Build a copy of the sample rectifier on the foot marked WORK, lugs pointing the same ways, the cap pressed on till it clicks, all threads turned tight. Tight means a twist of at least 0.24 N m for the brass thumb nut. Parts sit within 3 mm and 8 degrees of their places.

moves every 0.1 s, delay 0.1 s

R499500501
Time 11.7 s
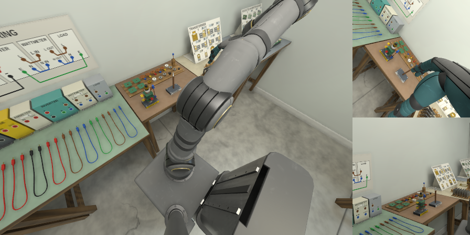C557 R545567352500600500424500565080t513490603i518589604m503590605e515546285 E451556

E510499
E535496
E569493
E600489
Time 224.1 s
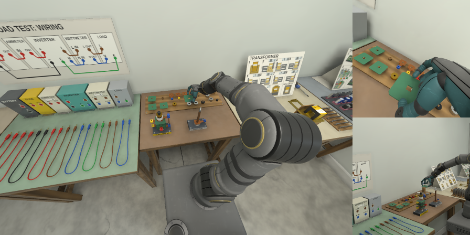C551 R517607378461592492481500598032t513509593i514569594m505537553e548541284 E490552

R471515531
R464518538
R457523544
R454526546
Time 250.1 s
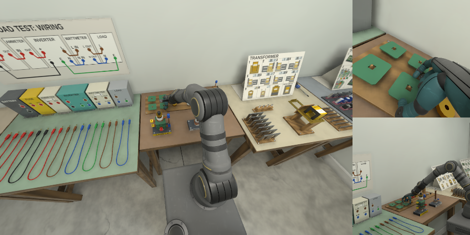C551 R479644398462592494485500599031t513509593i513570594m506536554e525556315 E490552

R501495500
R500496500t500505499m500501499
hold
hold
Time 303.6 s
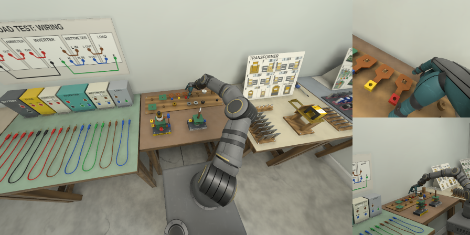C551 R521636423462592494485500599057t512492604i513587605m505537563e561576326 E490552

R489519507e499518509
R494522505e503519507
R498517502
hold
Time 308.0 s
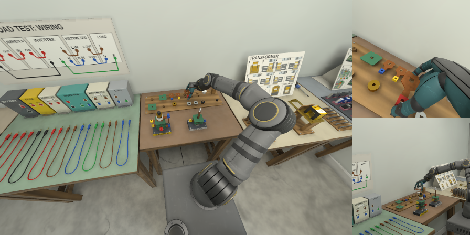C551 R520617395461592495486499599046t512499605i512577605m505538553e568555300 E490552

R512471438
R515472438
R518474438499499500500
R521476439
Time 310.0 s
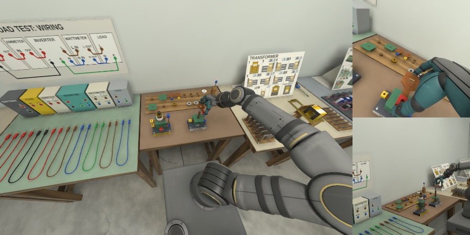C551 R534606356461592494485500599046t512499605i512577605m505538553e574554257 E490552

hold
R500502501
R500505501
R500510501
R500514501
R500517501
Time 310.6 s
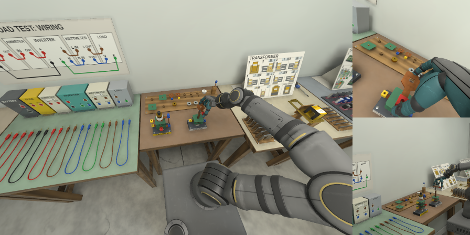C551 R534608356461592494485500599046t512499605i512577605m505538553e574554257 E490552

R500518501e504503504
R500518500e505503504
R500518501
R500519500
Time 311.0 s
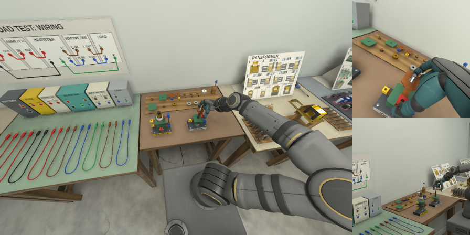C551 R534614356461592494485500599046t512499605i512577605m505538553e576554259 E490552

R500521501
R500524501
R500526501
R500525501
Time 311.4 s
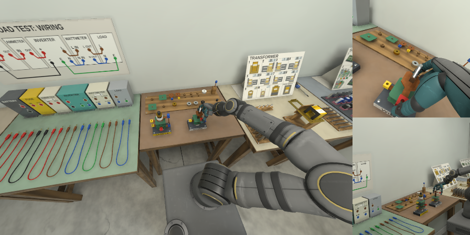C551 R534622356461592494485500599046t512499605i512577605m505538553e577554261 E490552

R500521500
R500514500
hold
hold
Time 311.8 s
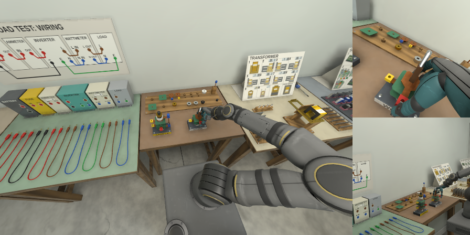C551 R534627356461592494485500599046t512499605i512577605m505538553e577555263 E490552

hold
Rt499513501i501488501
Rt500506501i501494501
Rt501500500i499500500
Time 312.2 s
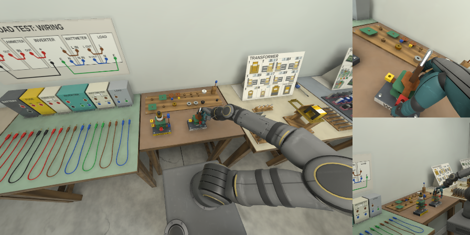C551 R534628356461592494485500599046t512499605i513578605m505538553e577555263 E490552

Rt501499500i500501500
Rt501498500i500501500
Rt500498500i500501500
Rt500497500i500503500
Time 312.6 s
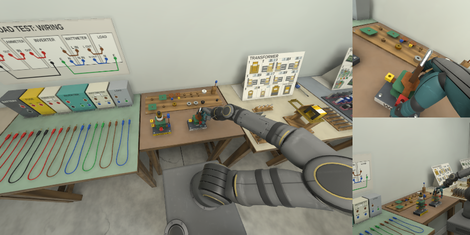C551 R534628356461592494485500599050t513496604i513580605m505538553e577555263 E490552

Rt500494499i500508499m500499504
Rt500496499i500509498m500498506
Rt500498500i500504499m500499507
Rm500500505
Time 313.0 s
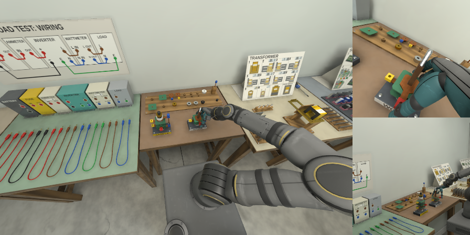C551 R534628356461592494485500599057t512491604i512587604m505536558e577555263 E490552

Rm500500504
hold
Rm500500502
Ri500503499
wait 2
R502495501
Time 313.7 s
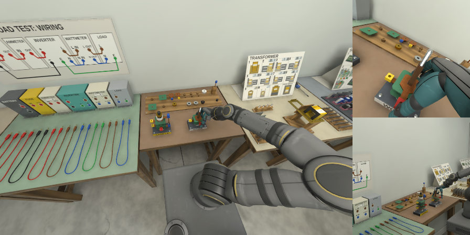C551 R534628356461592494485500599056t512492604i513585605m505536562e577555263 E490552

R506487502
R509480502
R509477503
R507482502
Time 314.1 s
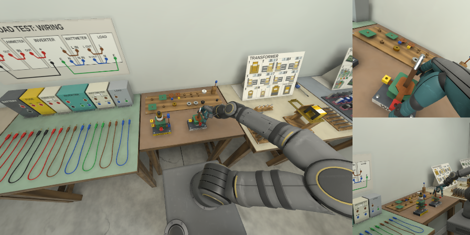C551 R536622356461592494485500599056t512492604i513585605m505536562e577555261 E490552

hold
R502496501
hold
hold
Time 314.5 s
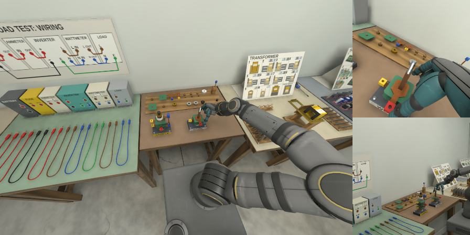C551 R537620356461592494485500599056t512492604i513585605m505536562e577555260 E490552

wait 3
Rt500499500i500503499
Rt500498500i500504499
hold
Rt500498500
hold
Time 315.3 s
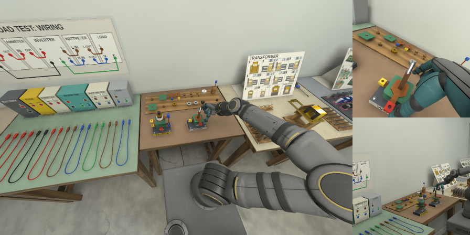C551 R537620356461592494485500599060t512490603i512588604m505536562e577555260 E490552

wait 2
R498487504500504500500t500503501i500498501
R494473508500509500500t500508501i500492501
R482461515500516500500t500509499i500489496
R469457521500520500500t500509497i500489493
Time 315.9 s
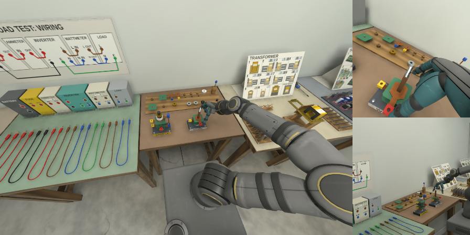C551 R536615358461592497491500600053t512494604i512583606m505536562e572552259 E490552

R455462526500523500500t500505496i500495493
R447471529500524500500t500504495i500499495
R443482529500525500500t500503497i500501499
R442491528500525501500t501506500i501494498m500500499
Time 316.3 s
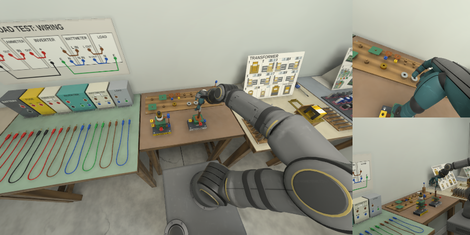C551 R523603366462592507517500599041t512502600i512575599m505536562e552542263 E490552

R442499526500525501500t500500499i500500499m499500500
R443505525500524502500t500500498m499500500
R445510524501524501500m500500501
R448514523501525501500
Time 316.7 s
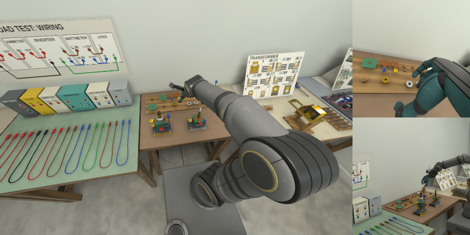C551 R504602375466592516543500590038t513504598i513574598m505536562e537539273 E490552

R451518522501525501500
R453522521501526501500
R455526520501525501500e456517543
R456530518501525501500e452523541
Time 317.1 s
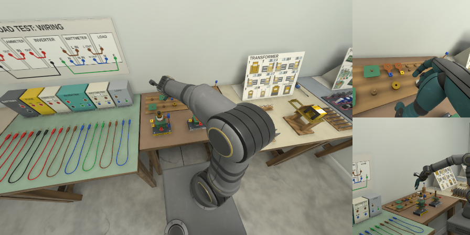C551 R488608382471592525567500574039t513504597i513575598m505536563e525542288 E490552

R459533517501525500500
R460535515501525500500
R462537514501525500500
R463539513500525500500
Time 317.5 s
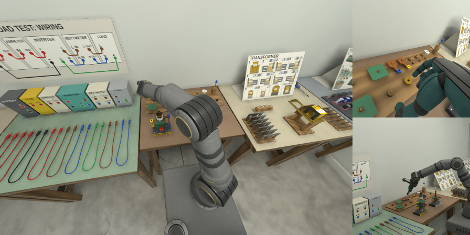C551 R475619388480592533585500552039t513504597i513575598m505536563e508552301 E490552

R464539511500525500500
R465538510500523501500
R469532507501520501500
R474524504501515501500
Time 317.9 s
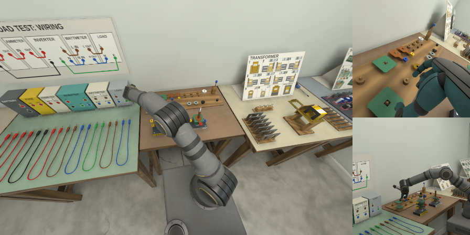C552 R462637388490592537597500525039t513504597i513575598m505536563e492577306 E490552

R484514502500509500500
hold
hold
R500499500
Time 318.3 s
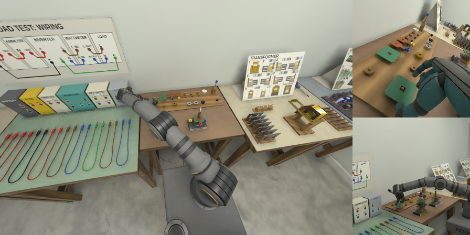C552 R456642388495592538599500515039t513504597i513575598m505536563e488588309 E490552

hold
hold
R505505505
R508511510501500501500
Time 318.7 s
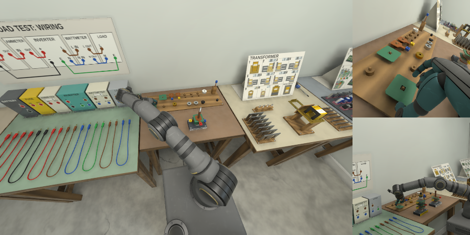C552 R456642388495592538599500515039t513504597i513575598m505536563e488588309 E490552

R509518510
R506521507
R503516502500500500500
hold
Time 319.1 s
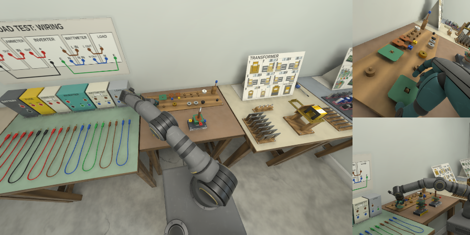C552 R458648391494592539599500515039t513504597i513575598m505536563e488590310 E490552

R501502500
hold
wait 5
Rt500504495i500495494
Rt501511493i501489494
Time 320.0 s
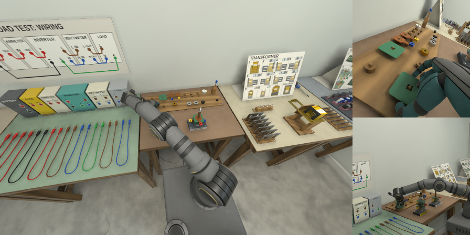C552 R458649391494592539599500515037t513505596i513574597m505536563e488590310 E490552

Rt500502500i500498500m500500499
Rt500503501i500498502m500500498
Ri500497502m500500497
R501501500t500503499i501497499
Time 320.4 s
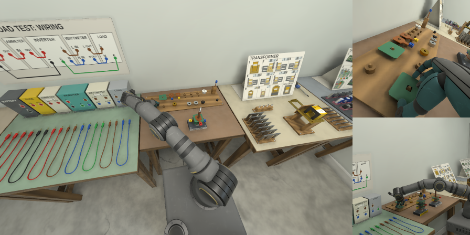C552 R458649391494592539599500515032t513509595i513570595m505536561e488590311 E490552

Rm500500497
R501501500t499503499i500497499m500500497
Rt500504499i500496499
Rm500500497
Rt500505500
Rt499505499i500495498m500500497
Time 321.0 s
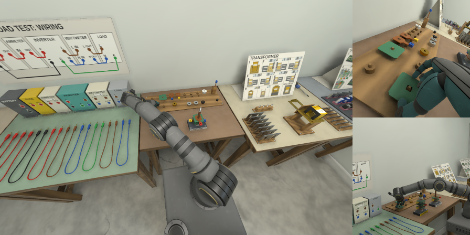C552 R458649391494592539599500515031t514509594i513569594m505537556e488590310 E490552

R501499500
R501497500
R501495500m500501498
hold
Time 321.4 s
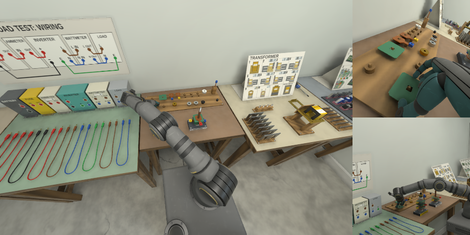C552 R458649391494592539599500515032t513508593i513569593m505537554e488590310 E490552

hold
Rt501506499
hold
hold
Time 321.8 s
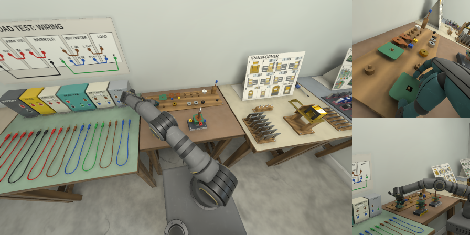C552 R458648391494592539599500515032t513509593i513569593m505538553e488589310 E490552

R501496500
R502492500
R505483498
R511476494
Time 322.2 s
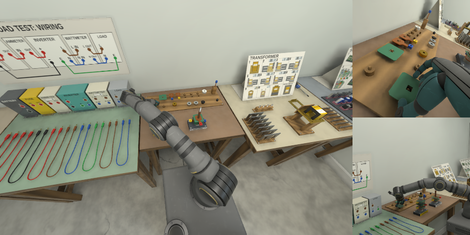C552 R459646391494592539599500515032t513509593i513569593m505538553e488588310 E490552

R521469488
R532466482
R542465477
R548466474
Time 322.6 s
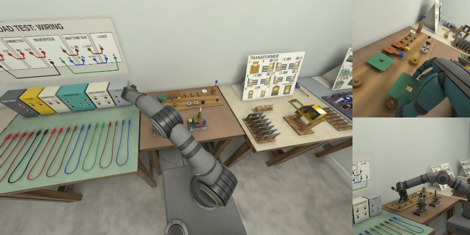C552 R467636386494592539599500515032t513509593i513569593m505538553e494572304 E490552

R553468472
R555470472
R556472472
R557473473
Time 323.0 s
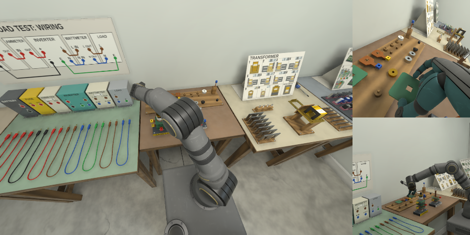C552 R484625376494592539599500515032t513509593i513569593m505538553e506556293 E490552

R558473474
R558474474
R558475474
R559476475
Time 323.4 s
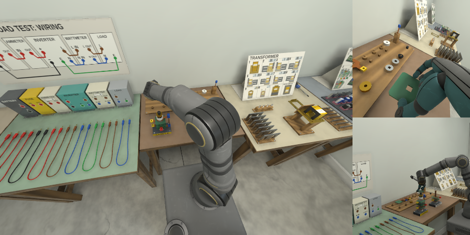C551 R504611372493592539599500516032t513509593i513569593m505538553e523542286 E490552

R559477476
R558479477
R554484479499499499500
R548490482
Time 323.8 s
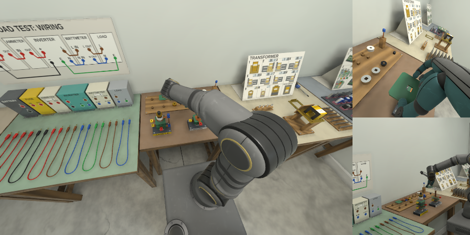C551 R523604364493592539599500517032t513509593i513569593m505538553e537539274 E490552

R537499487
R526505491500500500500t499506499
R515507495
hold
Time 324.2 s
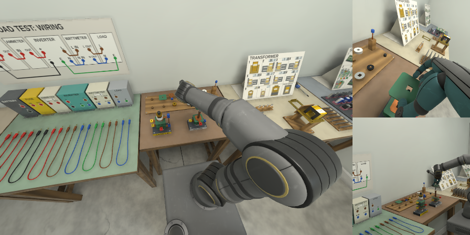C551 R533605361493592539598500517032t513509593i513569593m505538553e543539268 E490552

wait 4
R500500501
hold
R500501502
hold
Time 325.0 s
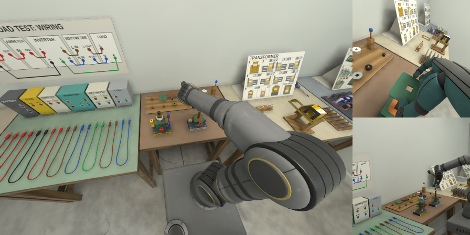C551 R534605360493592539599500517032t513509593i513570593m505538553e543539268 E490552

R500500501
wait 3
R500502501
R500504501
R500509501
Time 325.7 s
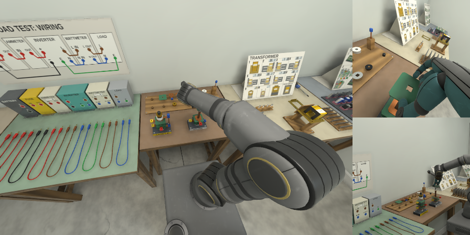C551 R534605361493592539599500517032t513509593i513570593m505538553e543539268 E490552

R500514501
R500518501
R500520501
R500520500
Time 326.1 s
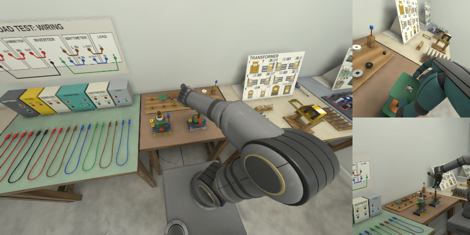C551 R533610361493592539599500517032t513509593i513570593m505538553e541539270 E490552

R501520500
R501521501
R501523501
R500527501
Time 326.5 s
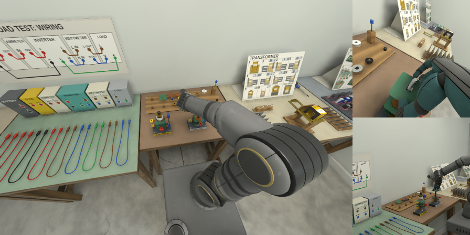C551 R534617361493592539599500517032t513509593i513570593m505538553e539539272 E490552

R500530500
R500529500
R500524500
R501515500
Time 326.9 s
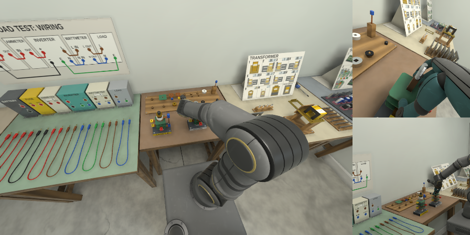C551 R533626361493592539599500517032t512509593i513570593m505538553e535539277 E490552

hold
hold
hold
hold
